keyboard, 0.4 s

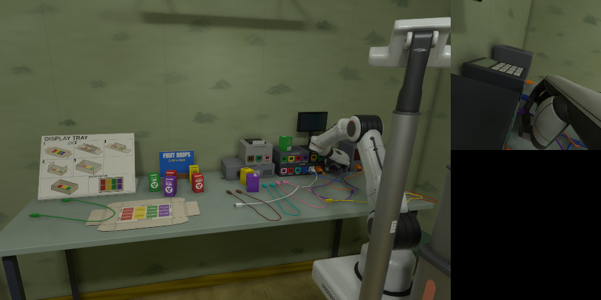R 646 547 1503, 13 90 41, 97 -20 11, 0, tips 22 51 153, 26 79 157, 9 64 88, -14 61 79, -31 59 72. Base. Camera 1391, 0 27 96, 100 -1 0

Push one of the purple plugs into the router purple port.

> r1 w1
